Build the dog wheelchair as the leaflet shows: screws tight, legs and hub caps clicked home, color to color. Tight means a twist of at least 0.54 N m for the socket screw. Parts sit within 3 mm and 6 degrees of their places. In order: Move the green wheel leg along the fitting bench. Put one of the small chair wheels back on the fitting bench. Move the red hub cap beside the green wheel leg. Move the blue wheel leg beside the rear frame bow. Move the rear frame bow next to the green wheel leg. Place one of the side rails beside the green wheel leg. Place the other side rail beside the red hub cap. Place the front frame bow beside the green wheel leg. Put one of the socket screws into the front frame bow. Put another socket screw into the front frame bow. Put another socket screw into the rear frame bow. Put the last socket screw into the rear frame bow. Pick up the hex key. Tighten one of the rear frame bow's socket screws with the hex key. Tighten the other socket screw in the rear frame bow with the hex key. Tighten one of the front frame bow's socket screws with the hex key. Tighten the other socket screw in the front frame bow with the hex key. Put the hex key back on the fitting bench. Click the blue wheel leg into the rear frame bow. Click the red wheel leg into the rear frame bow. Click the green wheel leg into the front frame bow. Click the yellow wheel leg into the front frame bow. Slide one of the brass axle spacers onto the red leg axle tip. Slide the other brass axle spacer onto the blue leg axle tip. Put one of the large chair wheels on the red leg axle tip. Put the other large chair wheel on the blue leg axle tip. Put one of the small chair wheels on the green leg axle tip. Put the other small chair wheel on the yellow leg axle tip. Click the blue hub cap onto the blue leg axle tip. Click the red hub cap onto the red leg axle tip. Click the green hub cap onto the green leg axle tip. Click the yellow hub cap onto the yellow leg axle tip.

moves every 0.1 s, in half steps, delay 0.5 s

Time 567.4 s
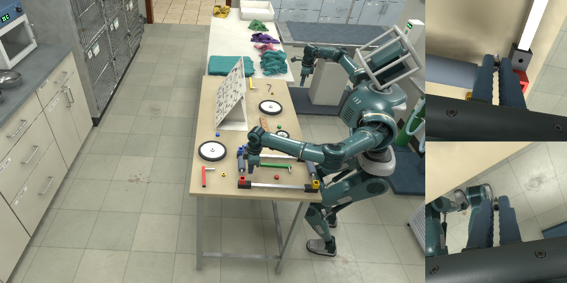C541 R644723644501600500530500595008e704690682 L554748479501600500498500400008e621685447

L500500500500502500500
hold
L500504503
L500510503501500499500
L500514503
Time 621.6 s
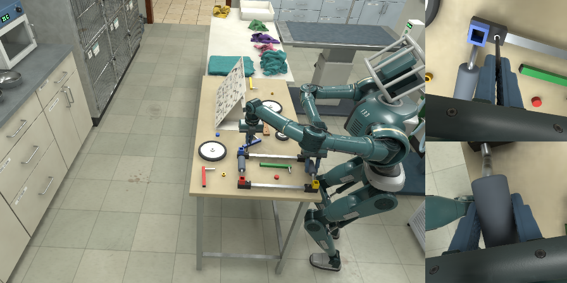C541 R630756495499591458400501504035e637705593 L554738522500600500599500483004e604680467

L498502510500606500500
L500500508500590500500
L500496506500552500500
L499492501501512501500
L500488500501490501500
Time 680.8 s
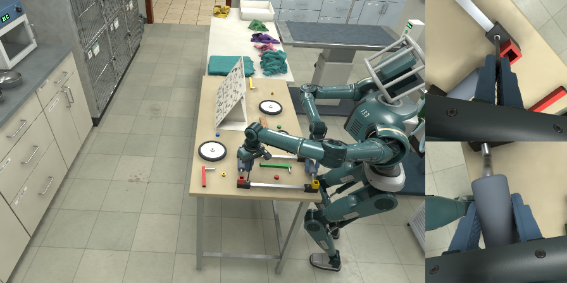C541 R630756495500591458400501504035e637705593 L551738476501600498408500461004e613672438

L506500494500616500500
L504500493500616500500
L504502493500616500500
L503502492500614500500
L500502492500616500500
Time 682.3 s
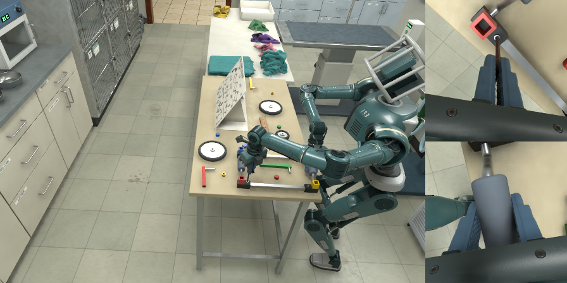C541 R630756495500591458400501504035e636705593 L552738473501600501594499534004e615678431

L494500506499616501500e496500510
L496500507501614501500
L497500508500606500500
L498500507500590500500
L499496504500552500500
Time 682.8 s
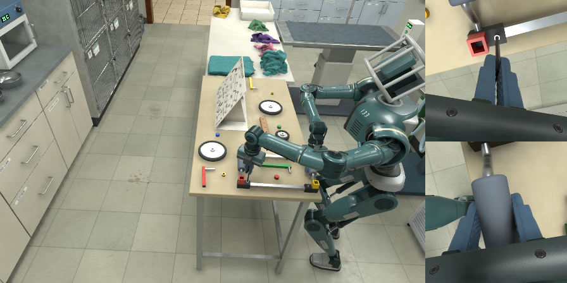C541 R630756495500591458400501504035e637704593 L550738473502600500574499433004e613680434

L500492500500512500500
L500488500500490500500
L501488499500480500500
L500492497500460500500
L501498496500440500500
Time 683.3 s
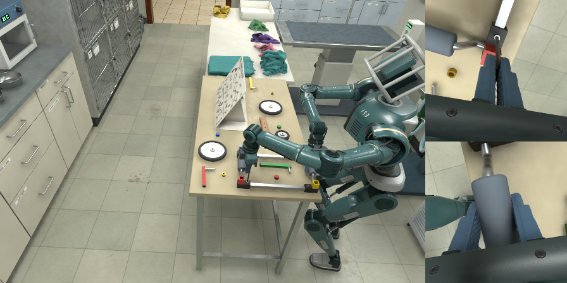C541 R630756495499591458400501504035e636705593 L549738474502600499500499400004e612681435

L503500494500414500500e503494494
L504500493500396500500
L504500493500388500500
L506500494500384500500
L507500496500386500500e507490490
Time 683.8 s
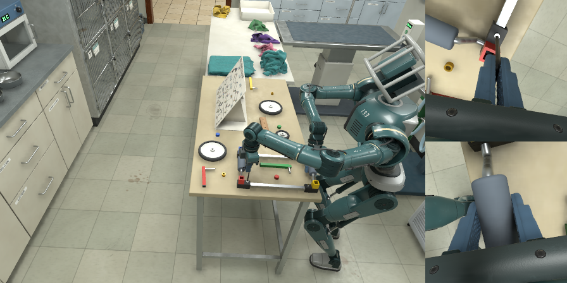C541 R630756495500591458400501504035e636705593 L549736474502600499529499404004e612680435

L509500497500386500500e507490490
L508500500500386500500e506494492
L508500503500386500500
L507500504500386500500
L507500504500386500500e503486500
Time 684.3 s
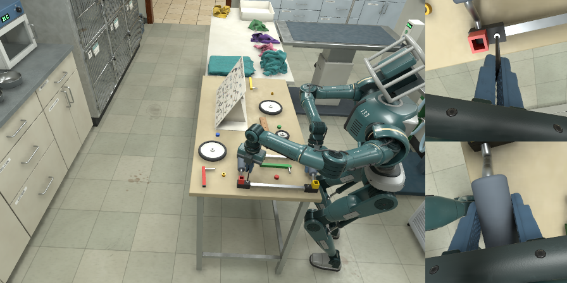C541 R630756495500591458400501504035e637705593 L551736472501600500597499475004e614679432

L506500506500384500500e501488501
L504498507500388500500e500492503
L503502509500396500500e497494506
L501502507500410500500e497496506
L500502503500446500500
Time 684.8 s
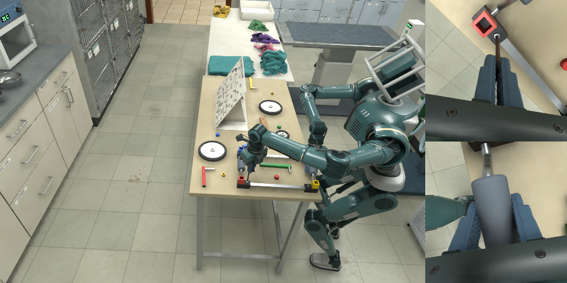C541 R630756495500591458400501504035e637705593 L553736473500600500569500573004e615677431

L500502500500480500500
L500500500
hold
hold
L500502500
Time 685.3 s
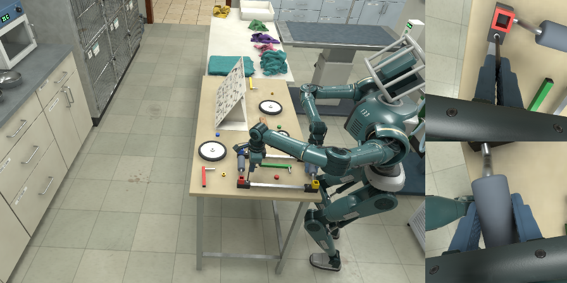C541 R630756495499591458400501504035e637705593 L554737475499600499492501600004e615675432

L500504500
L500506500
L500508500500502500500
L501506499500512500500
L500504497500520500500
L499502499501514499500
hold
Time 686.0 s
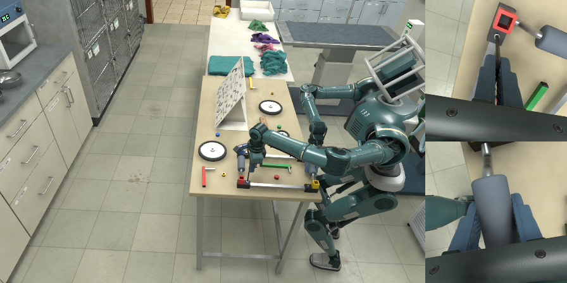C541 R630756495500591458400501504035e637705593 L554737475499600499491501600004e615676432

hold
hold
L501502499499512501500
L501502499500522500500
L500500497500530500500
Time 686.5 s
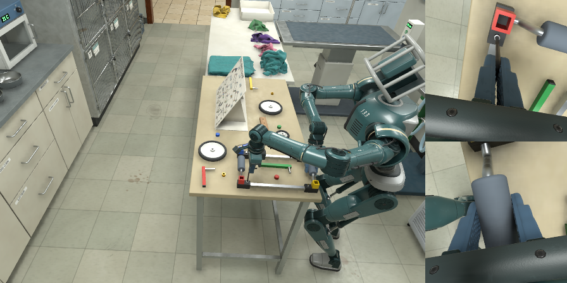C541 R630756495499591458400501504035e637705593 L553738474500600500500500600004e615676432

L500502497500536500500
L500502497500538500500
L500500497500538500500
L497500497499540499500
L497500497500540500500
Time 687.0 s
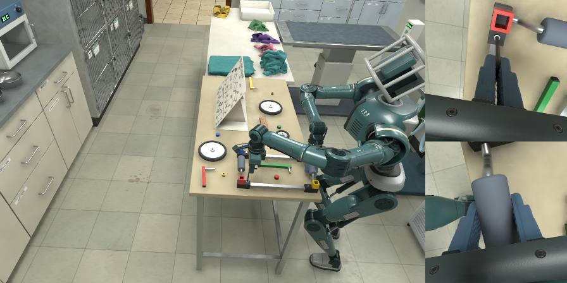C541 R630756495499591458400501504035e637705593 L554738474499600500515500599004e615677431

L499500499500538500500e501494501
L499502499500538500500
L499500499500540500500
L499500499500540500500
L499500499500538500500
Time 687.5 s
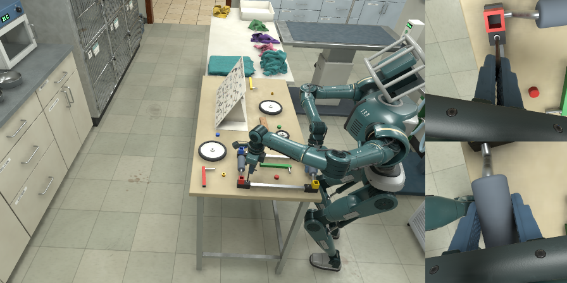C541 R630756495499591458400501504035e637705593 L553738474500600500546500589004e615678431

L499500499500536500500
L500500500500494500500
hold
hold
hold
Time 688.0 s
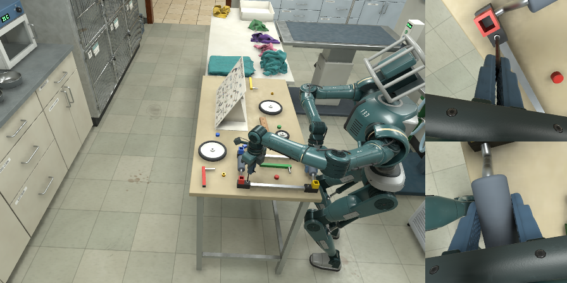C541 R630756495499591458400501504035e636705593 L553738473500600500577500564004e615678431

hold
L500502500500510500500
L500502500500518500500
L499502499500522500500
L499502499500522500500
L499502499500524500500
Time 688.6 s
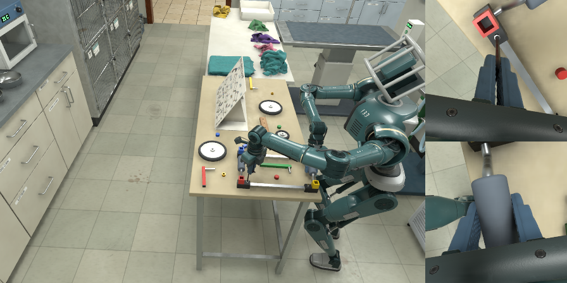C541 R630756495499591458400501504035e637705593 L553738473500600500575500566004e615678431

L500502500500524500500
L499502501501524499500
L499502501501524499500
L499502501500518500500
L500502500
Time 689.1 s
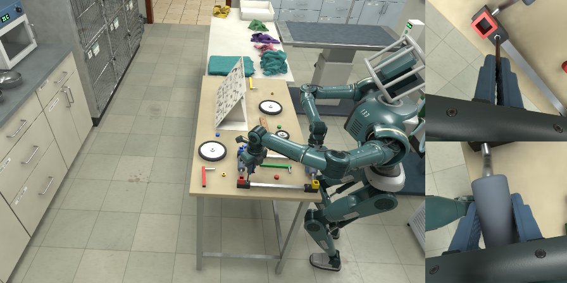C541 R631756495499591458400501504035e637705593 L553738473500600500584500554005e615678431

L500502500501506499500
hold
hold
L501502501501498499500
L501502501501490499500
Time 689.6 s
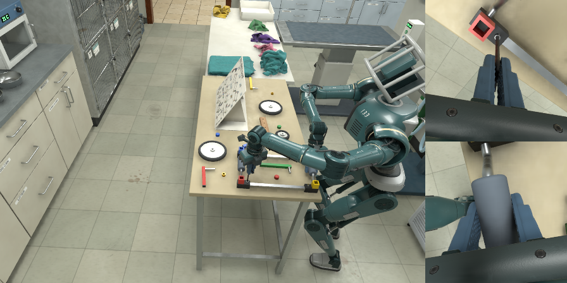C541 R630756495499591458400501505035e636705593 L552738473500600500591501540006e615679431

L501502501501482499500
R500500500500498500510 L501502501501476499500
R500500500500498500506 L501502501500476500500
R500500500500500500516 L501502501500476500500
L501496501500482500500
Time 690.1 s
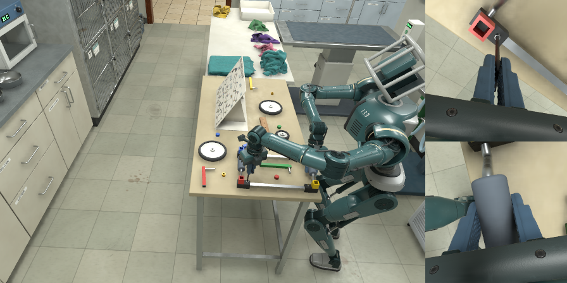C541 R630756495499591458400501505035e636705593 L552738473500600500590500544005e615679431

R499498501500500500515 L500490500500488500500
R500486508 L500486500500488500500
R501470516 L501486501500486500500
R498452524 L501488501500484500500
R494442534500502500500 L501486501500484500500e503484503
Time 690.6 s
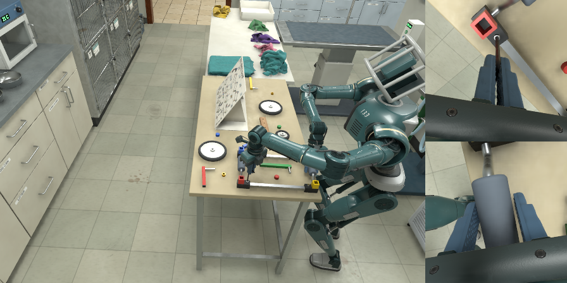C541 R631756495499591458400501504048e637705593 L553738473500600500580500561004e615678431

R482444556500508500500 L504474504500490500500e503482503
R468448576500514500500 L513466513500494500500
R455448591500518500500 L538472542500492500500
R449448600501520499500 L563484570500490500500
R446448605501522499500 L581490589500488500500
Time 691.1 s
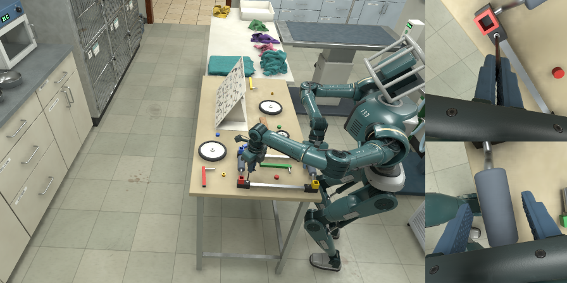C541 R630749499499591458400501505059e637700598 L553735473500600500571500570004e615676431

R448448607500520500500 L588492596501486499500
R448450604500520500500 L589490597500486497500e493476527
R446448605500522500500 L591490599500486497500e488470542
R448450604500522500500 L589490597500484500500e488470548
R446448605500522500503 L592492597500484500500e487472555
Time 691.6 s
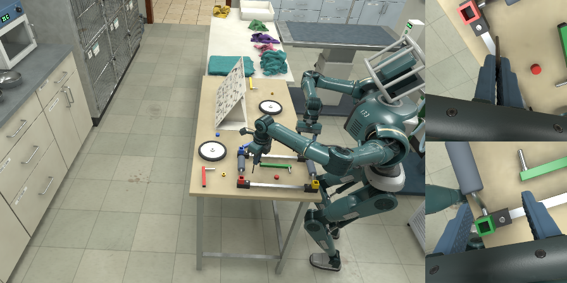C541 R618733525492591459402501522059e645693618 L565729487499600500564501577004e616672431

R448448604503520500500 L591490599501486499500e486472566
R446448605503522500500 L591490599501486499500e488472576
R448448604500522500500 L589492597501484499500e492472583
R446448605500522500500 L591490599501484499500
R449448605500520500500 L591490599500486500500
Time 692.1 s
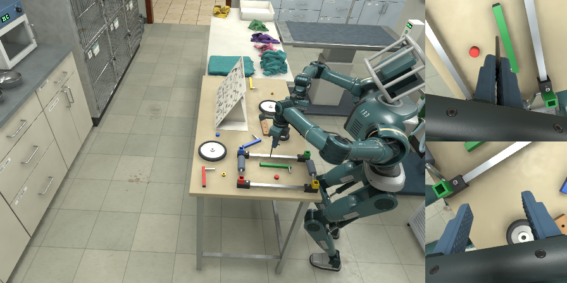C541 R605720550485590460408501539059e656688633 L587726511499600500553501585004e613665443

R448448607501522501500 L591490599500486500500
R448448607501522501500 L589490597501484499500
R448448604501522501500 L588490596503486500500
R451452595501520501500 L582492590501486501500
R455458586503518500500 L575492583500488500500
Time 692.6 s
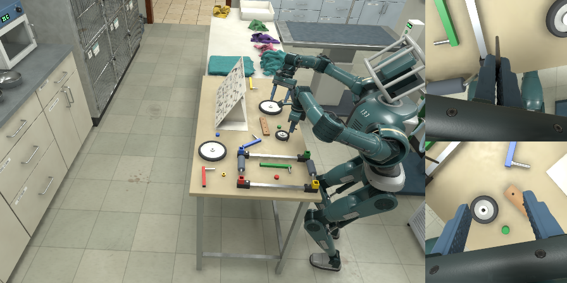C541 R589704582477591465418502558062e661682637 L613723541499600500540501592004e612657467

R467468566503514500500 L560494564501490499500
R477480542501510501500 L538496542
R487490521 L518498521501496499500
L506498506500498500500
L500500500
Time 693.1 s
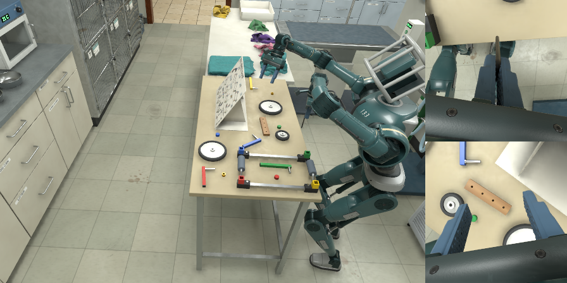C541 R577692607471591469430501571062e659674633 L634721564498600500529501596004e619653495

hold
hold
hold
B499499505
B495497519
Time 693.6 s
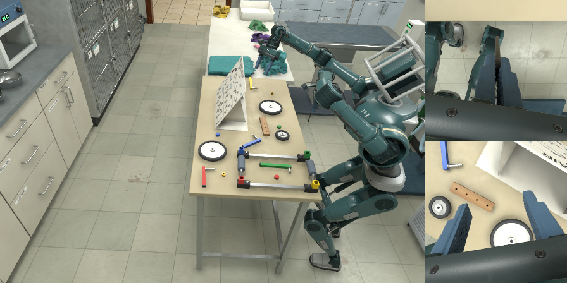C541 R573688615469591472434501575062e657672630 L642720572499600500524500597004e622652501

B491494537
B487491550
B486491553
B488492546
B493495531
B498498514
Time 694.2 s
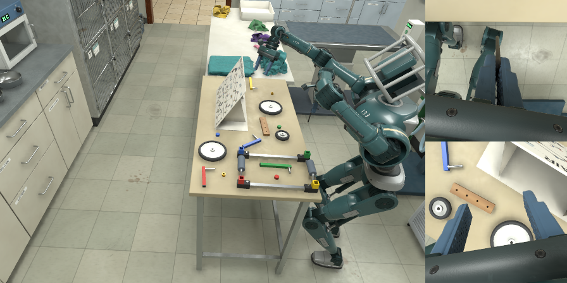C541 R571689610470591471431501573062e653672628 L641720570499600500521500598004e625652497

B501499510
B502497520
B503495536
R499500499 B504493549
B505492560
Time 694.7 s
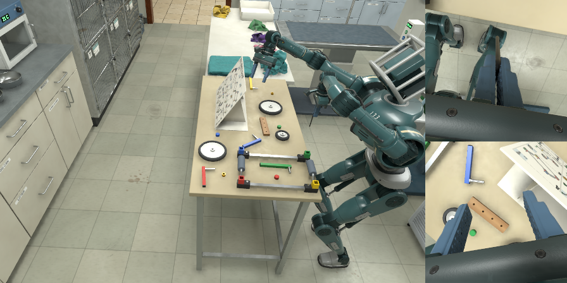C541 R565688590475591467421500561062e645672621 L641720561498600500505500600004e635652487

B505491567
B506490572
B506490574
B506490573
B506491571
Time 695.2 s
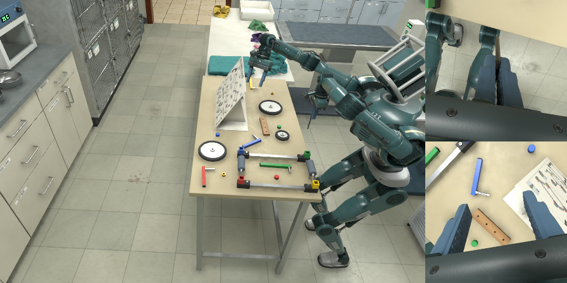C541 R557688574479591464414500551062e630672613 L635720554499600500493500600004e640652479

B505492564
B504493555
B503494544
B503495531
B502497517
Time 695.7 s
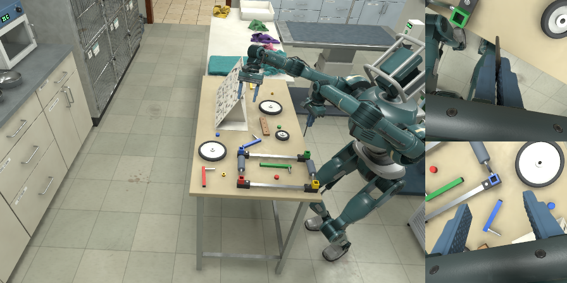C541 R546688534490591459403500526062e606672592 L627720537499600499467500594004e652652466

hold
hold
hold
hold
hold
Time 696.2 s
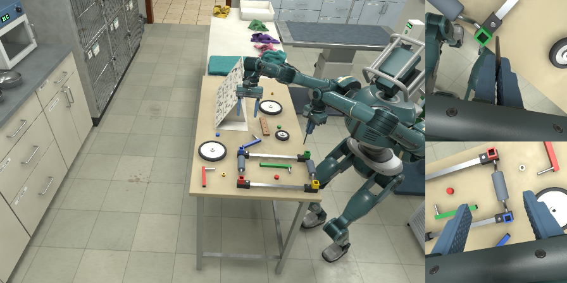C541 R545688508497591458400500509062e595672578 L624720525499600499451500587004e659652460

R501526499 L500520497
R500554497 L501540496500498500500
R499588496 L503548494
R500612494500498500500 L503542494500498500500
R502626493 L500524497
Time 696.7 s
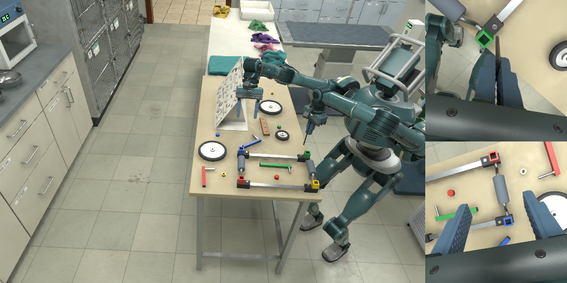C541 R545689508497591458400500509062e595672578 L624721525499600499451500587004e659652460

R502630493
R503626494 L500500500
R503616494499498499500
R501588496
R500560497
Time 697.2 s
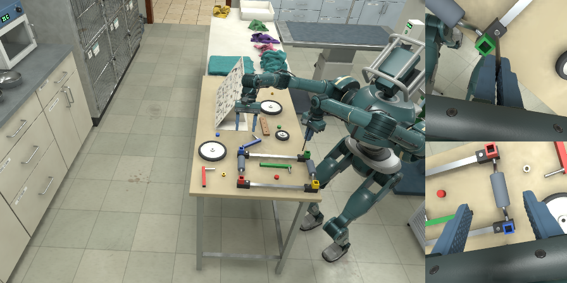C541 R546713507497591458400500508062e593685585 L625730523499600499450500586004e658656459

R501530499
hold
hold
hold
hold
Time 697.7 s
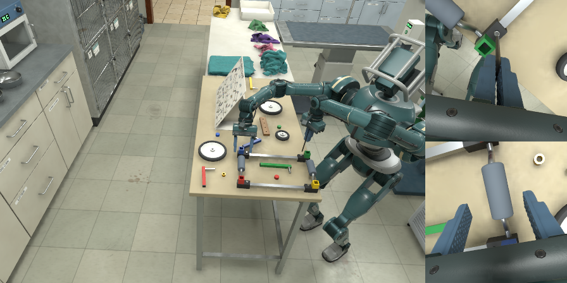C541 R546740506498591458400501507062e593698587 L625730523499600499450500586004e658656459

R499518493
R499536484
R497544480
R497540483501502501500
R500538483
R499534484500500500500
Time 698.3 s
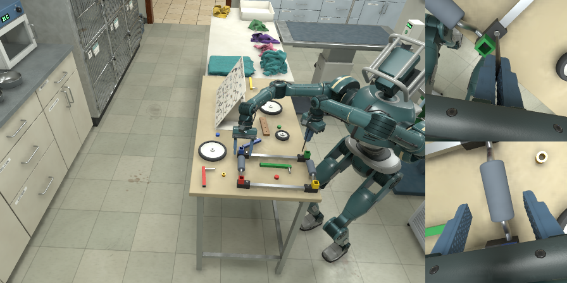C541 R546742505498591458400501507062e593699587 L625730523499600499450500586004e658656459

R499530484
R499526487
R500518494
R500506497
hold
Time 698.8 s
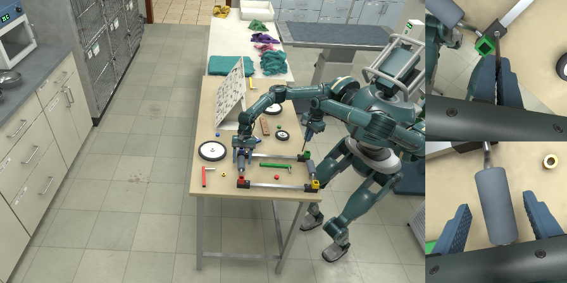C541 R546754500498591458400501507062e593703582 L625730523499600499450500586004e658656459

R500498500500500500460
R500498500500500500460
R500498500500500500460
R500500500500500500460
R500500500500500500462
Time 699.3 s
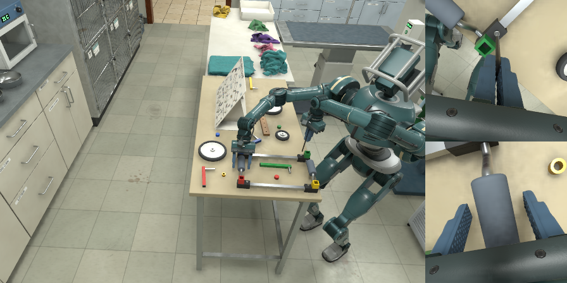C541 R546757499498591458400501507060e594705580 L625730523499600499450500586004e658656459

hold
hold
hold
L500508500500498500500
L500516500500496500500
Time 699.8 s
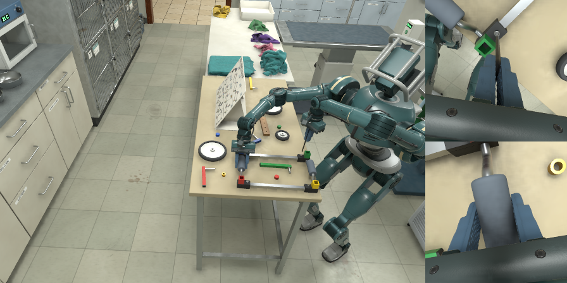C541 R546757499498591458400501507035e594705580 L625730523499600499450500586004e658656459

L501520501
L501518501500498500500
L500514500
L499512499
L500510500
L500508500
L500508500
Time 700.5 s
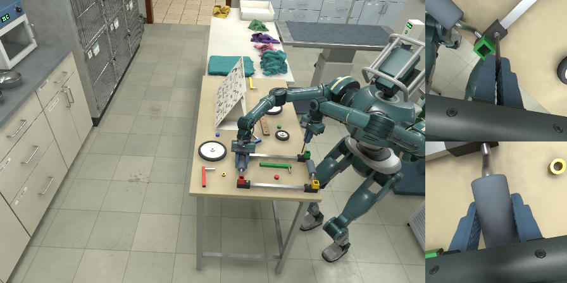C541 R546757499498591458400501507035e594705580 L625734524499600499448500585004e657657459

hold
L500502500
hold
hold
L500502497500526500500
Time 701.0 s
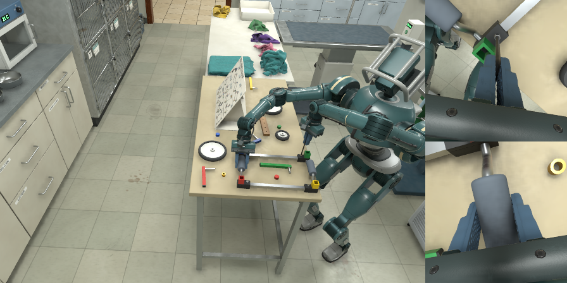C541 R546757499498591458400501507035e594705580 L625737523499600499448501585004e656658460

L501502496500556500500
L500502494500582500500
L500502494500602500500
L499502493500608500500
L497502491501610499500
L496502493501610499500
L494502494501610501500
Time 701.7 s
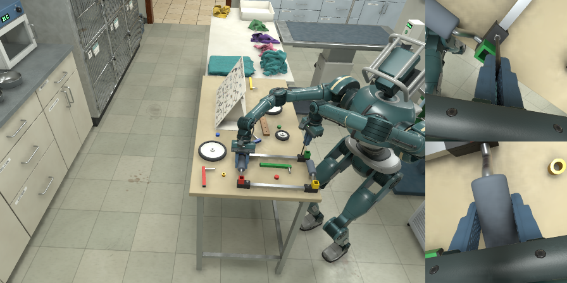C541 R546757499498591458400501507035e594705580 L625737523499600499482501598004e655661457

L493502496501610501500
L492502497500610500500e496520493
L493502498500610500500e496518496
L492502500500610500500
L493502501501610499500
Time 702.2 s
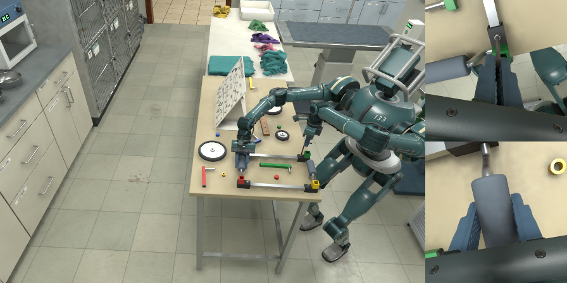C541 R546757499498591458400501507035e594705580 L625737521499600500566500575004e654669453

L491502503501608499500
L493502504500610500500
L494502506500610500500
L496502507501610501500
L497502506501610501500
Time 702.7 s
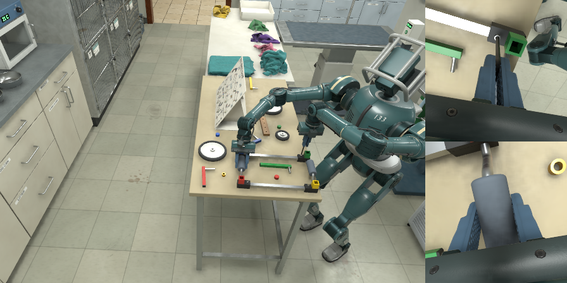C541 R546757499498591458400501507035e594705580 L623737520501600501596499473004e652675452

L498502507500610500500
L498502507500606500500
L501502507500598500500
L501500507500584500500
L500496503500548500500
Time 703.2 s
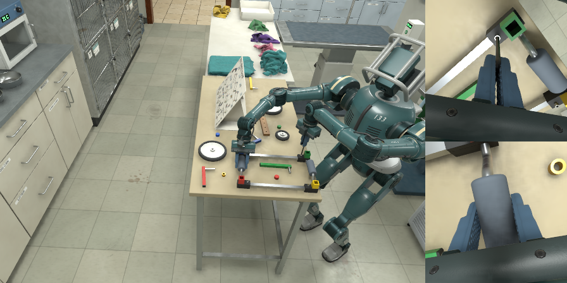C541 R546757499498591458400501507035e594705580 L621737522502600500527500404004e651679453

L500492500500510500500
L499488499500490500500
L499488499500480500500
L500494497500460500500e504484496
L499498496500438500500
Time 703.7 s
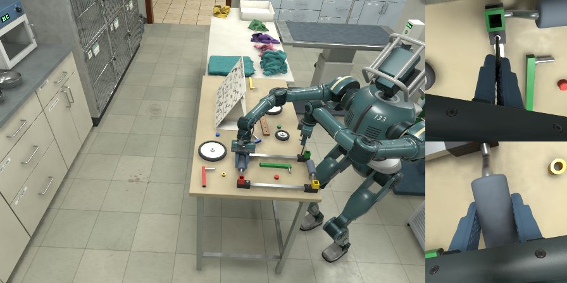C541 R546757499498591458400501507035e594705580 L622737524502600499453500412004e650682455

L499500496500416500500
L499500493500396500500
L502500490500390500500
L503500492500386500500
L506500494500388500500
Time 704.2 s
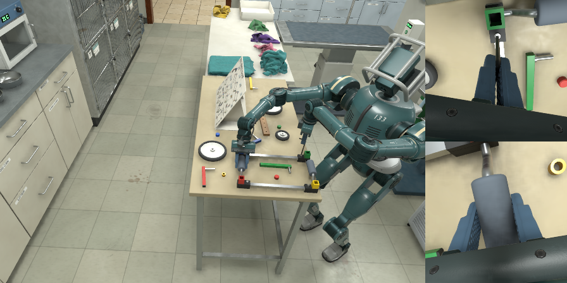C541 R546757499498591458400501507035e594705580 L621735523502600499472500404004e650679455

L506500494500386500500
L507500496500386500500
L507500499500388500500
L508500500500388500500e508472500
L508500500500386500500
